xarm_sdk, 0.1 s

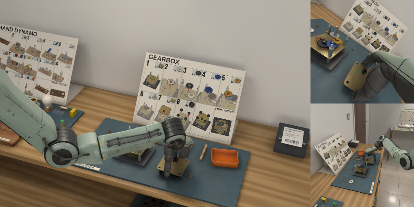R 470 -504 907, -1 4 -100, 99 -13 -1, 90, tips 20 2 149, 30 112 150, 8 112 150, -14 51 67. Camera -777 -712 1944, 83 19 -53, 25 -97 4
arm.set_servo_cartesian([470.2, -503.5, 907.4, -179.1, -2.2, 82.4])
arm.set_gripper_position(667)
arm.move_thumb(19.5, 2.0, 148.9)
arm.move_index(30.4, 111.6, 150.4)
arm.move_middle(7.9, 111.5, 149.8)
arm.move_ring(-14.2, 51.0, 67.1)

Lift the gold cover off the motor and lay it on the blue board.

arm.set_servo_cartesian([470.3, -503.9, 896.2, -179.3, -1.7, 82.3])
arm.set_gripper_position(559)
arm.move_thumb(19.8, 20.2, 149.0)
arm.move_index(29.8, 103.2, 151.2)
arm.move_middle(8.0, 102.3, 149.9)
